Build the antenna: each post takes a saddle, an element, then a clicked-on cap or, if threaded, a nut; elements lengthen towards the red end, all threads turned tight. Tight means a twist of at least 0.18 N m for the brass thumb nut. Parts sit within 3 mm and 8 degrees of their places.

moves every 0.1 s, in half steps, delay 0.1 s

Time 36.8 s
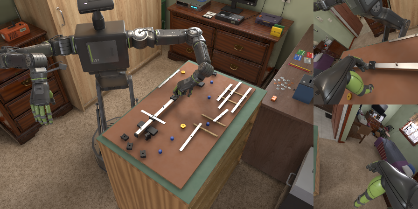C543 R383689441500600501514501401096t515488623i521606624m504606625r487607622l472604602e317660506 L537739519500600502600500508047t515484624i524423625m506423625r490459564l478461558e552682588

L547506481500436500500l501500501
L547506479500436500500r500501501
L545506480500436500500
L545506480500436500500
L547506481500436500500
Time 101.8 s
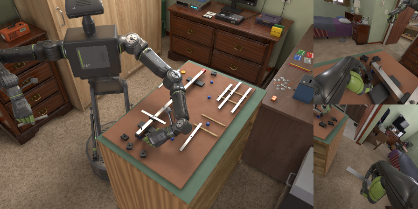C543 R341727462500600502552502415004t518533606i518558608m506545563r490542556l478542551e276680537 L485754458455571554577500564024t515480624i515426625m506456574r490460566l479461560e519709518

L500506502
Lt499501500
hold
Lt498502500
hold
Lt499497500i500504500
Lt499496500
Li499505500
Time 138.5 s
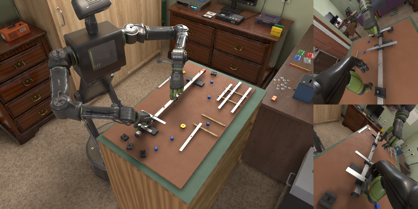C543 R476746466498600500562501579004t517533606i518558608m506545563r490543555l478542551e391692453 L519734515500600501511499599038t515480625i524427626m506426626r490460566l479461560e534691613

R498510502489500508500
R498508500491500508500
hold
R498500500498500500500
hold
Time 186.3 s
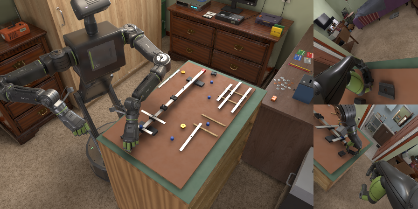C543 R406727443499600502589502454015t518526607i517568607m506543574r490540566l479539560e312680474 L461757447499600501511499599034t515480624i524431626m506431625r490460566l479461559e505691533

Lt500497500i500502500m500501500
L501494504t501488498i499504499m500504498r500500498l500500498
L501490504t502480495i499507498m500506497r500500497
L501482504t502479495i499509498m500508497l501500497
L503462508t501479495i499511497m500511497r500500497
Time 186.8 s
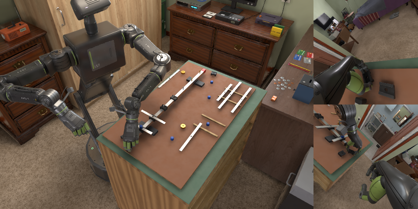C543 R406727443499600502589502454015t518526607i517568607m506543574r490540566l479539560e312680474 L461756447499600501511499599031t516477624i524431626m506431625r491460564l479461557e505690533

L511442516498498500500t501480495i499512497r500500497l501499498
L527428534500492500500l500500498e535456526
L538424554500486500500r499500497l500500498e545446536
L554432571500482500500
L567450587500480500500i498511497r500499497l500499498
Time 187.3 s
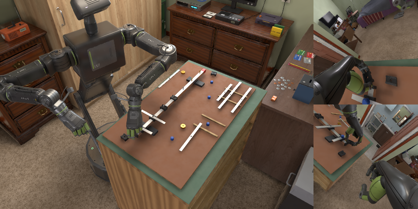C543 R406727443499600502589502454015t518526607i517568607m506543574r490540566l479539560e312680474 L469738458500600500502500600031t515478624i524432626m507432626r490460560l479460554e516679543

L572470595500478500500
L577486600502476500500e557486589
L578494602502474500500r500499498l500499498e549488593
L578498602502474500500e545498600
L578500602502476502500e538502607
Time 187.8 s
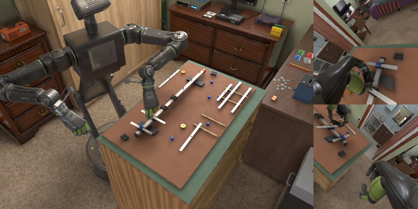C543 R406726443499600502589502454015t518526607i517568607m506543574r490540566l479539560e312680474 L489734485500600500479500598031t515478624i524432626m507432626r490458556l478459551e532676569

L580500603502476502500t502480495r499499499e529498613
L580500603502476500500e522502620
L578498602500476500500e510504620
L578498602500474500500e500504624
L578500604502474500500e490508626
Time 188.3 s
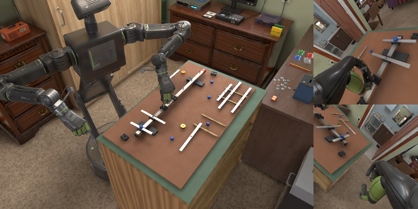C543 R406727443499600502589502454015t518526607i517568607m506543574r490540566l479539560e312680474 L511734512499600499456500590031t515478624i524432626m507432626r490458556l478458551e536677603

L578498602502476500500
L578500602502476500500
L578500602502476500500
L578498602500476500500
L576498602500474500500e443516598
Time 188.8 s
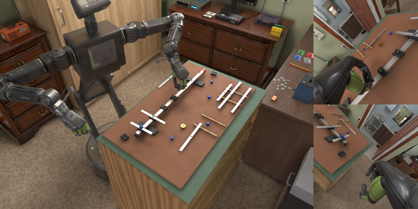C543 R406727443499600502589502454015t518526607i517568607m506543574r490540566l479539560e312679474 L532734540499600500437500577031t515478624i524432626m507432626r490458556l478458551e526679636

L575496600502474500500e440516584
L570496593502478500500e443514567
L561496580500480500500e453510553
L545500559500484500500
L527500538502490500500
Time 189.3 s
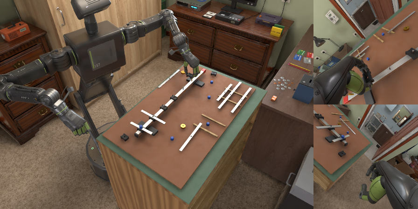C543 R406726444499600502589502454015t518526607i517568607m506543574r490540566l479539560e312680474 L548733562499600500423499564031t515478624i524432626m507432626r490458556l478458551e513682651

L513498518
hold
hold
hold
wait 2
L497500496
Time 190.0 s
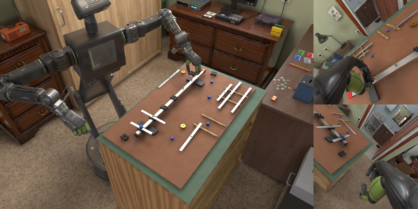C543 R406726444499600502589502454015t518526607i517568607m506543574r490540566l479539560e312680474 L551734566499600500421499561031t515478624i524432626m507432626r490458556l478458551e511683654

hold
hold
hold
L500502500
L502510500
L502518498
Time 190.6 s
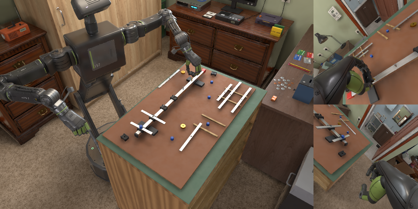C543 R406726444499600502589502454015t518526607i517568607m506543574r490540566l479539560e312680474 L551734565499600500421499561031t515478624i524432626m507432626r490458556l478458551e511683654

L500524498
L500528500
L500528500
L500524500
L498524500
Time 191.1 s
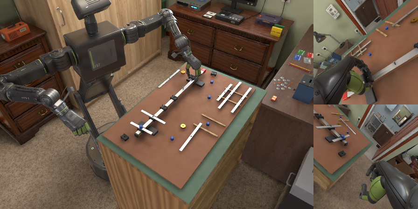C543 R406726444499600502589502454015t518526607i517568607m506543574r490540566l479539560e312680474 L551741565499600500421499562031t515478624i524432626m507432626r490458556l478458551e512682653

L500524500
L500522500
L498516500
L498510500500500498500
hold
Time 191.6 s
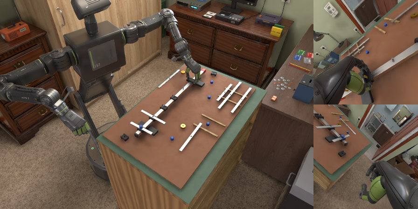C543 R406726444499600502589502454015t518526607i517568607m506543574r490540566l479539560e312680474 L551748565499600500421499561031t515478624i524432626m507432626r490458556l478458551e513682652

hold
Lt503479495i499510498m499511496r500499500
hold
Lt502484497i499508498m499508497
L500500500500498500500t500495499i500503499m500503499r500501500
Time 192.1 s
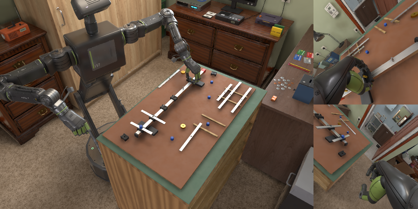C543 R406726444499600502589502454015t518526607i517568607m506543574r490540566l479539560e312680474 L551748565500600500421500561031t516478624i524432626m507432625r490457556l478458551e513682652

L500498500t499501500i500499500m500499500
L500492502t500503500i500497500m501497500
L503484504t500504500i500495500m500495500
L517472513t500513500i499485500m500484500r500500503l500500503
L533464524500496500500t500509500i500487500m500487500r500501504l500501503
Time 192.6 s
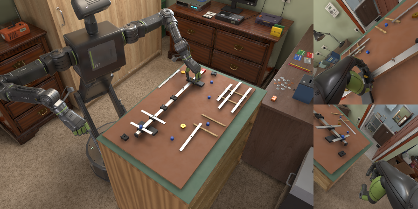C543 R406726444499600502589502454015t518526607i517568607m506543574r490540566l479539560e312680474 L552746565500600500421499561040t516482624i524428626m507427626r490458556l478458551e512682653

L554462541500490500500i500492500m500492500r500502507l501502506e482508515
L573466556500488500500l500501503e484512513
L585478566500486500500r500500504l500500503
L592492571500486500500t500499500r500500502l500500502
L592510571500486500500r500500502
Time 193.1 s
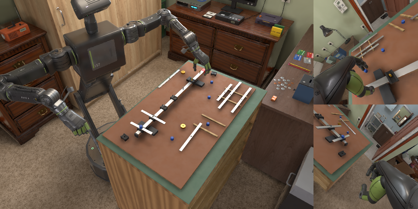C543 R406726444499600502589502454015t518526607i517568607m506543574r490540566l479539560e312680474 L568738577499600500416499554059t515490624i524417626m507416626r490460564l478460557e509683656

L587524565500486500500r500500502
L573534554500488500500l501500501
L556538541500490498500
L535532526
L516520511502496498500l500501501
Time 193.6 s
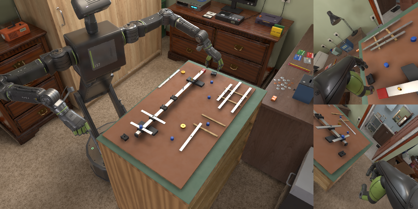C543 R406726444499600502589502454015t518526607i517568607m506543574r490540566l479539560e312680474 L591746594499600499410499543058t515489624i524417626m507416626r490460566l479460559e513682652

L505508503
hold
L498498500
hold
L498500500t500495500i500504500m499506500
L498512498
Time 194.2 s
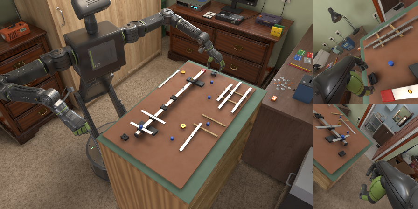C543 R406726444499600502589502454015t518526607i517568607m506543574r490540566l479539560e312680474 L592749595500600500409500542058t515489624i524417626m507417626r490460566l479461560e513682652

L498524500500502500500i500504500m500506500
L500530500t499496500i500506500m500506500
L500530500t499496500m500506500
L500522500t500496500i500506500m500506500
L498516500t500496500i500507500m500506500
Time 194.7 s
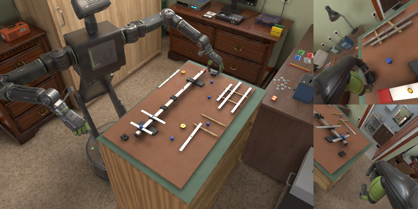C543 R406726444499600502589502454015t518526607i517568607m506543574r490540566l479539560e312680474 L592756596499600500409499542041t515482624i524425626m506427626r490460566l479461560e515682650

L498508500t500496500i500507500m500506500
L498502498t500496500i500507500m500506500
L498500498500498500500t500499499i500502499m500502499
L498500500t501491498i499505498m500504498r500500499l500500499
L498498500t502483497i499508498m500507497r500500497l501500497
